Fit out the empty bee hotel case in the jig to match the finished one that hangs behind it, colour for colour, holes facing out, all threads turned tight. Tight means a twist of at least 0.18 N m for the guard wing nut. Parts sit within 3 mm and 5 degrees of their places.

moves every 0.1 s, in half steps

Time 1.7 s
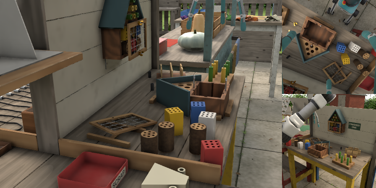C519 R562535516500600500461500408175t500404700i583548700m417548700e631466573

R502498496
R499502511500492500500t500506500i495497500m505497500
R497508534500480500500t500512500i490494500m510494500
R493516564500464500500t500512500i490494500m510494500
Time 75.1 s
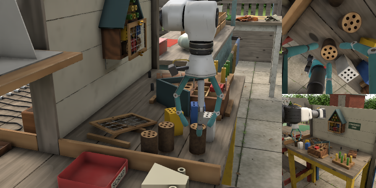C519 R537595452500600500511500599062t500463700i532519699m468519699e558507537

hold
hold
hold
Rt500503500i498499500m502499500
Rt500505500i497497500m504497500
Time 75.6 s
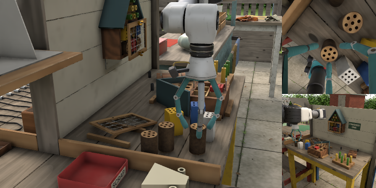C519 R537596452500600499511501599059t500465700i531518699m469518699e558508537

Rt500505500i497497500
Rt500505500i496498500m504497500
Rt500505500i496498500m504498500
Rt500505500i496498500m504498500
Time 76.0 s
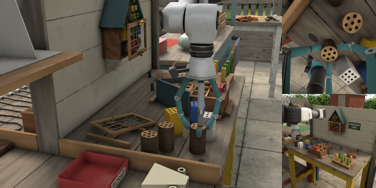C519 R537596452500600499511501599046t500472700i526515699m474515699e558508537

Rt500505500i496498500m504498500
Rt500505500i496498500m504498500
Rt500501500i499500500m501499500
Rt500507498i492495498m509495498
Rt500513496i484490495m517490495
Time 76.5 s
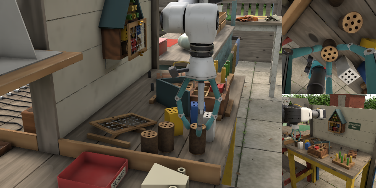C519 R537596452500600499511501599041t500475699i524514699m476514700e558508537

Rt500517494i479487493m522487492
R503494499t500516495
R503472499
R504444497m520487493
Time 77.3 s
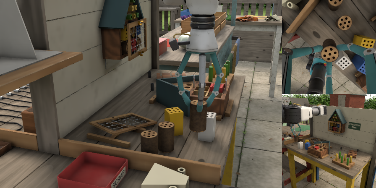C519 R537575452499600499511501599040t500476699i524514699m477514699e558499539

R519372565
R528412605
R533452641
R538478659e557494653
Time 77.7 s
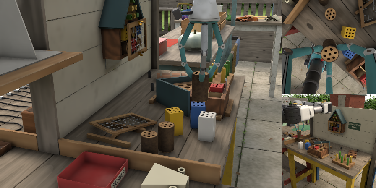C519 R541562469499600499511501599040t500476699i524514699m477514699e561491553

R540492664e569500654
R541496665e582500651
R541498665
R540498664
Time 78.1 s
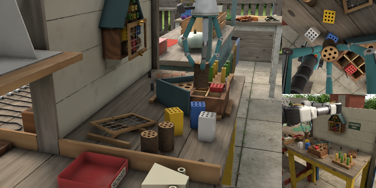C519 R547561495499600499511501599040t500476699i524514699m477514699e573491577

R540498663
R540498663
R540502663e632514616
R539512657e638514605
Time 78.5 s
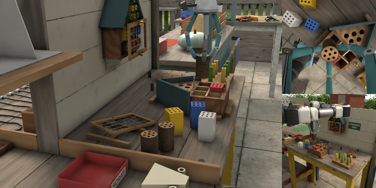C519 R552562521499600499511501599040t500476699i524514699m477514699e592494597

R532542625t500514497i478488493m521488493
R523574585
R512584544
R505572518503500499500
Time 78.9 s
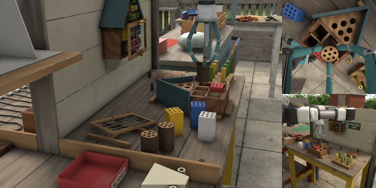C519 R556570535500600499511501599040t500476699i523514699m477514699e607497608

R503544504
hold
R504506497
hold
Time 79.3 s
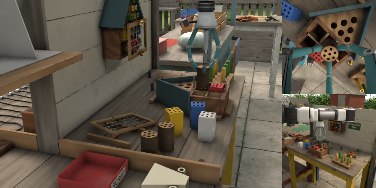C519 R556576535500600500511500599040t500476699i523514699m477514699e607499608

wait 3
R502500496
R500502496500502500500
R500506496
R501510498
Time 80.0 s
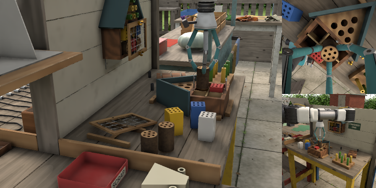C519 R556577535500600500512500599040t500476699i523514699m477514699e607499608

R501512498
R503512499
R504512497
R504512497
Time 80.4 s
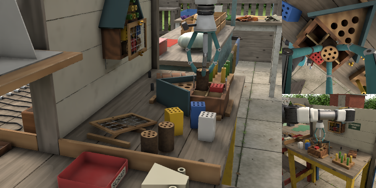C519 R556579535500600500512500599040t500476699i523514699m477514699e607500608

R504514497
R501514498
R501514498
R501512498
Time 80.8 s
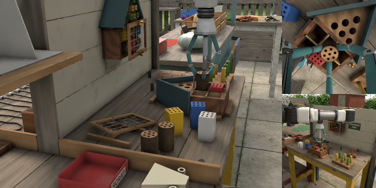C519 R556582535500600500512500599040t500476699i523514699m477514699e606501608

R501512498
R502512496
R502514496
R504514497
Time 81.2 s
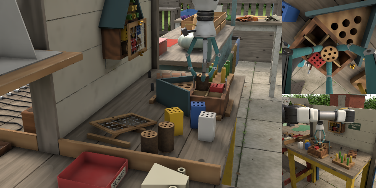C519 R556584535500600500512500599040t500476699i523514699m477514699e606501607

R504514497
R503512499
R501512498
R501512498
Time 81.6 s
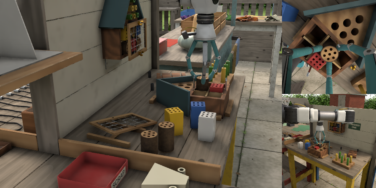C519 R556587535500600500512500599040t500476699i523514699m477514699e606502607

R502514496
R504514497
R504514497i479487492m520487492
R504512497
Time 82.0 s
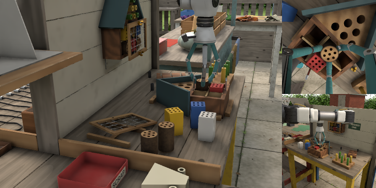C519 R556589535500600500512500599040t500476699i523514699m477514699e606503607

R502512496
R502512496
R501514498
R501514498t500515496i481487493m521489493
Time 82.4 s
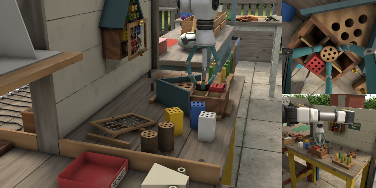C519 R556592535500600500512500599040t500475699i522514699m477513699e606504607

R501514498
R504512497
R503498499
R501496498
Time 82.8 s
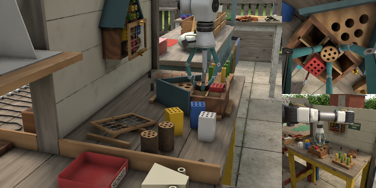C519 R556593535500600500512500599040t500476699i523514698m477514699e606504607

R501496498
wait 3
Rt500513497i482488494m519489494
R504498497t500506499i492494498m509495498
Rt500499500i501500500m499500500
Rm499501500
Rt500499500i501501500m499501500
Rt500498500i502501500m498501500
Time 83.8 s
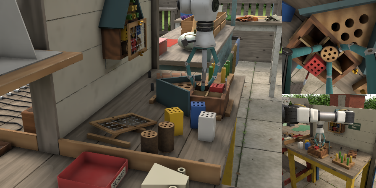C519 R556593535500600500512500599044t500473699i525516699m475515699e606504607

Rt500497500i502501500m498501500
Ri502500500m497501500
Rt500499500i502500500
R502482496
R502458496
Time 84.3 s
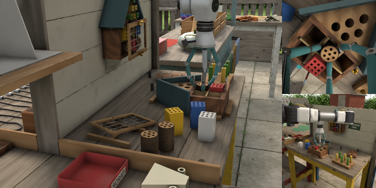C519 R556593535500600500512500599049t500471699i527517699m473517699e606504607

R501422494500502500500m499499500
R501394489500506500500m501499500
R493392463500526500500
R483412429502550501500i501498500
